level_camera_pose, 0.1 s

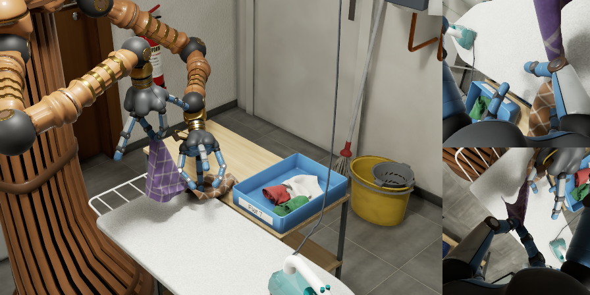R -219 913 1590, 9 99 11, 78 0 -63, 0, tips 0 -7 177, 146 0 157, 1 10 178, -146 0 157. L -80 1136 1657, 12 66 -74, -99 0 -16, 50, tips 0 35 179, 139 0 161, 0 -35 179, -138 0 163. Base. Camera 2124, -1 52 86, 100 2 0
R445728648509599511578500437000t500500500i500500500m500500500r500500500 L480784664512566426401500484050t500500500i500500500m500500500r500500500 B500500500

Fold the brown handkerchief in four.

R445725647509599511578500437000t500504498m500491495 L480785664512564424401500484050i501500499r498500498
